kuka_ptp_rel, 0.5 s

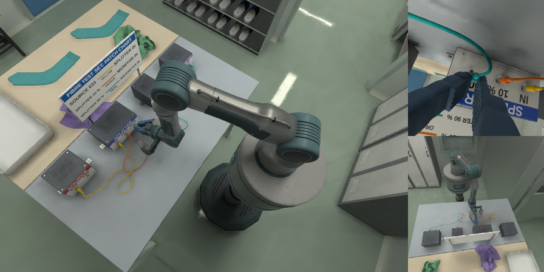R joints -15 70 113 11 -62 1, 647 123 67, 85 5 -52, -6 100 0, 9. Torso joints 397. Base. Camera 202 390 1082, 13 -37 -92, -86 -50 8

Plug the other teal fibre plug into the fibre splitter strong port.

PTP_REL {A1 0.23, A2 1.62, A3 -1.95, A4 -0.19, A5 0.32, A6 -0.08}
GRIP(0.1)
